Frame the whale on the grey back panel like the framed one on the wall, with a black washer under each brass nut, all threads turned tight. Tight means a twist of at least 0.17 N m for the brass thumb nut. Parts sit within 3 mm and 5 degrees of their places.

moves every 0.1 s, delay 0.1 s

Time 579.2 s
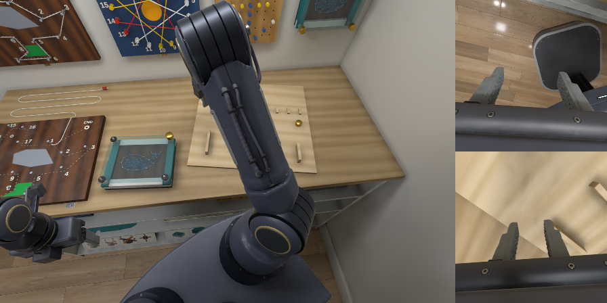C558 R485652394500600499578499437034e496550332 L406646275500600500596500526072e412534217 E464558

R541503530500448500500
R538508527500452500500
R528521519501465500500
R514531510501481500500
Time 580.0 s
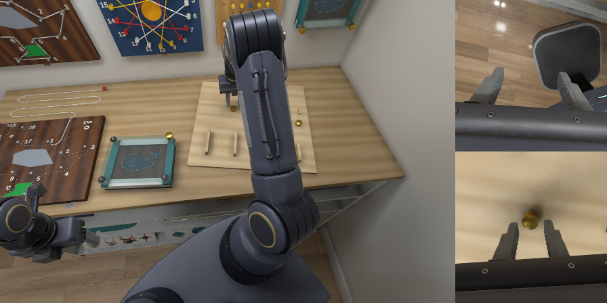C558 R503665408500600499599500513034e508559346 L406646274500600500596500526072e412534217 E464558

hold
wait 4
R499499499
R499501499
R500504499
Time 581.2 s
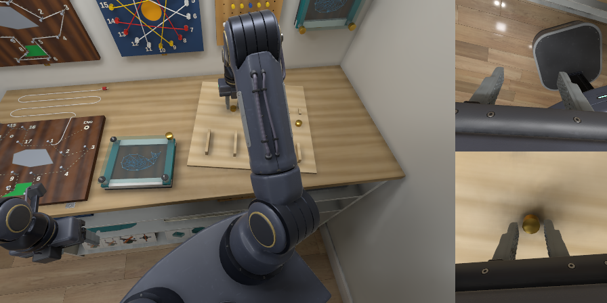C558 R503668408500600500599500513034e507560346 L406646275500600500596500526072e412534217 E464558

R500505499
R500504499
R501503499
R501502499
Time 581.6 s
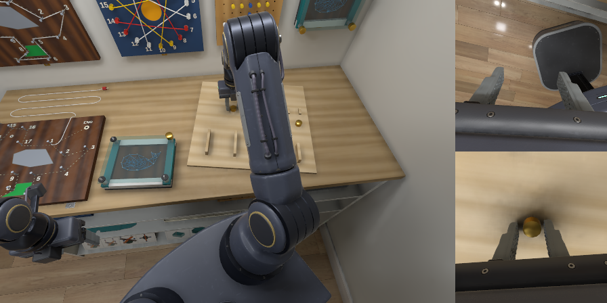C558 R503670408500600500599500513034e507561347 L406646275500600500596500526072e412534217 E464558

hold
hold
hold
R500499499500500500482
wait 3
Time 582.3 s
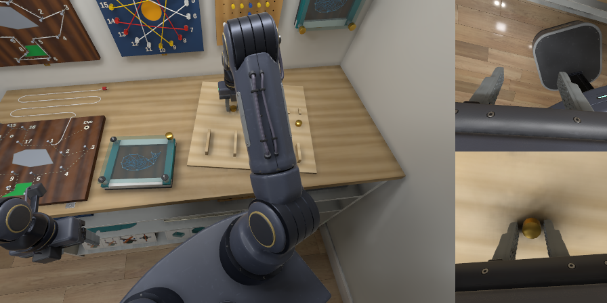C558 R503670408500600500599500513034e507562347 L406646275500600500596500526072e412534217 E464558

hold
hold
R501495499
R501489499
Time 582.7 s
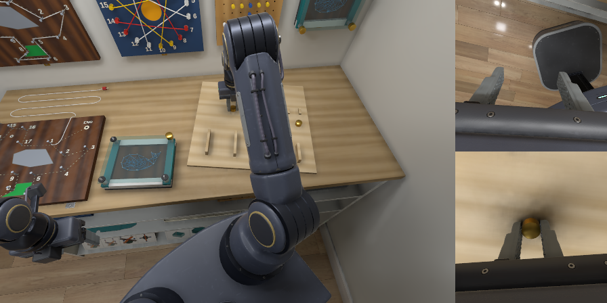C558 R503670408500600500599500513024e507561347 L406646274500600500596500526072e412534217 E464558

R500477499
R500465499
R497459495500494500500
R491462486500484500500
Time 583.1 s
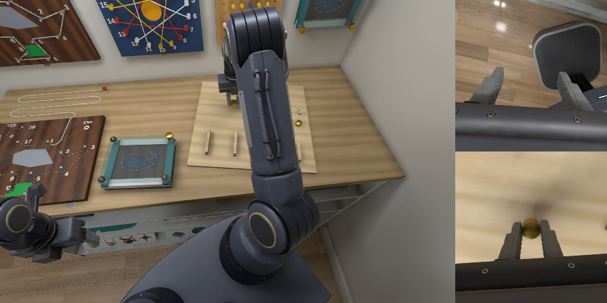C558 R502658407500600500599500516024e509555342 L406646274500600500596500526072e412534217 E464558

R483473474500470500500e505478478
R477487464500458500500e505480479
R473496458500450500500
R473499457500448500500
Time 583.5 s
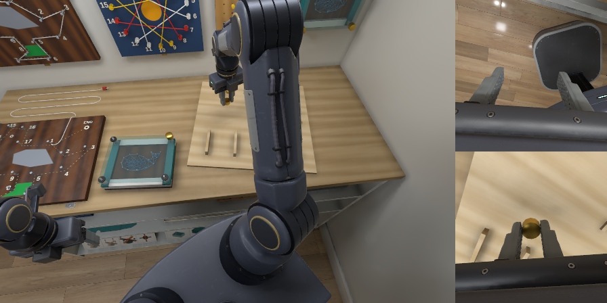C558 R494651394500600501576500565024e512546333 L406646275500600500596500526072e412534217 E464558

R472500456500447500500
R472499456500447500500
R472499456500448500500
R472499456499447500500
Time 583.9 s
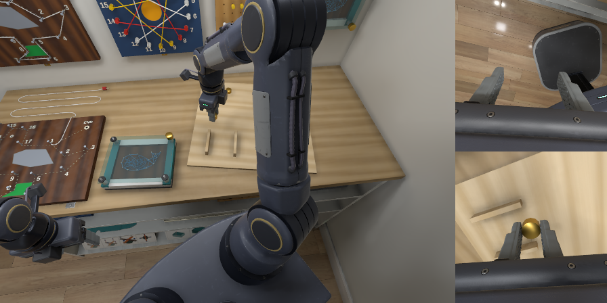C558 R482651377500600501511499599024e516541327 L406646275500600500596500526072e412534217 E464558

R472499457499448500500
R472499456500447500500
R473499457500449500500
R472499456500447500500
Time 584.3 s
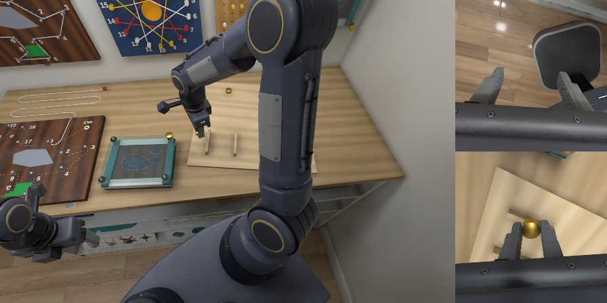C558 R470651359500600500440500580024e517540324 L406646275500600500596500526072e412534218 E464558

R473499457500448500500
R473500457500448500500e491500497
R473500457499448500500e488501498
R473499458499449500500
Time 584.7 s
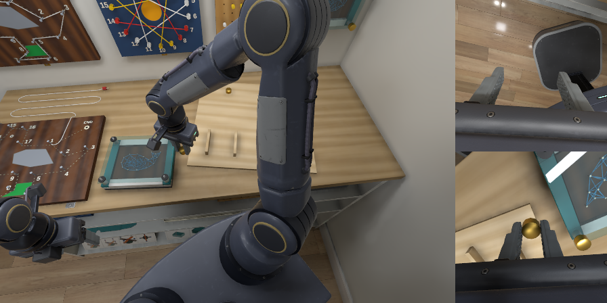C558 R459651341501600500401501517024e513539323 L406646275500600500596500526072e412534217 E464558

R475500461500453501500
R478501465500459501500
R485503475500470501500
R490505483499480500500
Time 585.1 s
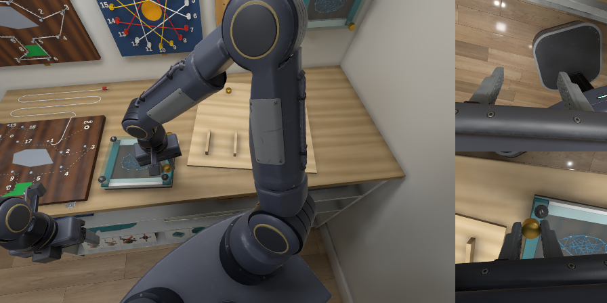C558 R449652328500600500409500459024e508541324 L406646275500600500596500526072e413534217 E464558

R496505492500490500500
R499503497500496500500
hold
hold
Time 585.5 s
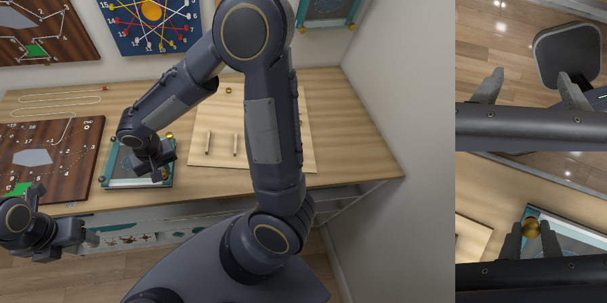C558 R448653326500600500413500451024e506542325 L406646275500600500596500526072e413534217 E464558

hold
hold
hold
R502499500
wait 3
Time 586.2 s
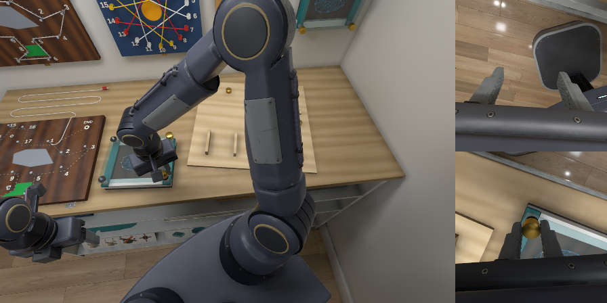C558 R448653326500600500413500451024e506542325 L406646275500600500596500526072e412534217 E464558

R500501500
R499503501
R499504502
R499504503
R500505502
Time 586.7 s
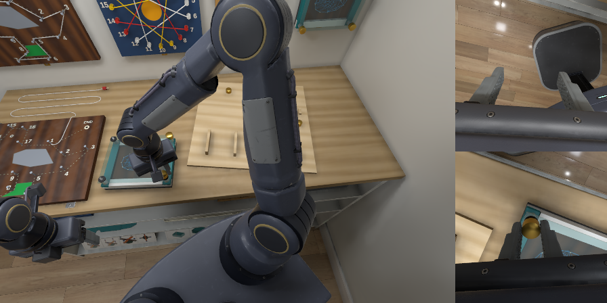C558 R448655326500600500413500451024e505543326 L406646275500600500596500526072e413534217 E464558

R500505500
R501505499
R501499500
hold
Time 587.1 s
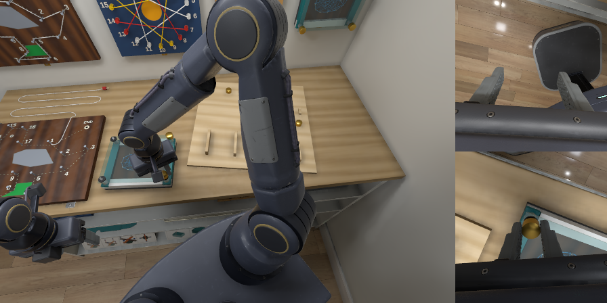C558 R448657327500600500413500451024e504543326 L406646275500600500596500526072e413534217 E464558

hold
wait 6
R501499499
R501500498
R501503498
